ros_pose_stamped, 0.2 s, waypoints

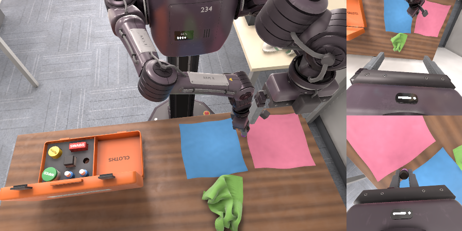R 367 201 62, 20 28 -94, 82 -57 0, 21. L 537 119 492, 0 0 -100, 0 100 0, 110. Base. Camera 770 -135 939, -50 5 -86, 12 99 -2
right_pose: {position: {x: 0.3672, y: 0.2011, z: 0.0619}, orientation: {x: -0.874, y: -0.455, z: -0.155, w: 0.080}}
right_gripper: {position: 0.0213}
left_pose: {position: {x: 0.5372, y: 0.1194, z: 0.4923}, orientation: {x: 0.000, y: -1.000, z: 0.000, w: 0.000}}
left_gripper: {position: 0.1100}
base: {forward: 0.0000, left: 0.0000, turn_left: 0.000}

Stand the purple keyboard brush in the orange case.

right_pose: {position: {x: 0.3678, y: 0.2010, z: 0.0901}, orientation: {x: -0.874, y: -0.454, z: -0.155, w: 0.080}}
right_gripper: {position: 0.0189}
left_pose: {position: {x: 0.5370, y: 0.1193, z: 0.4925}, orientation: {x: 0.000, y: -1.000, z: 0.000, w: 0.000}}
